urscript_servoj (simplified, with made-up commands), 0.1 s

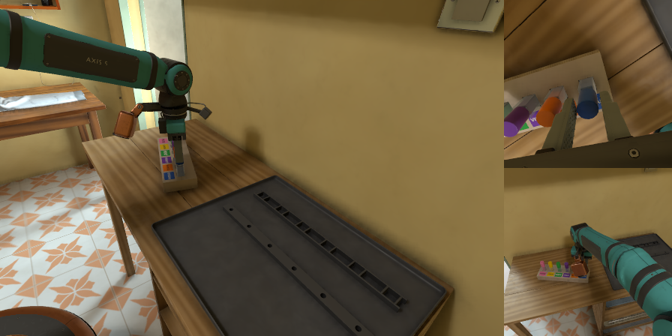R joints -6 1 108 0 71 -145, 646 63 876, 0 0 -100, -48 -88 0, 30. Camera 289 -605 1278, 60 61 -51, 73 -68 5
servoj([-0.1074, 0.0093, 1.8874, 0.0004, 1.2389, -2.5366])
rq_move(186)

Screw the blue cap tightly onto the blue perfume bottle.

servoj([-0.1071, 0.0098, 1.8872, 0.0014, 1.2400, -2.8950])
rq_move(209)
